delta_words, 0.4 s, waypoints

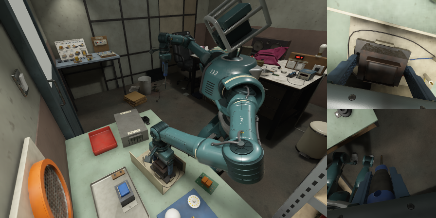R -1 365 1011, 0 100 -1, -32 1 95, 32. L -24 602 431, 1 100 -1, -69 1 72, 90. Base. Camera 662, -2 56 83, 100 3 0

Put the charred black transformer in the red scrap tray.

R right 0 close 32 L down 10 tipaway 0 B500500500
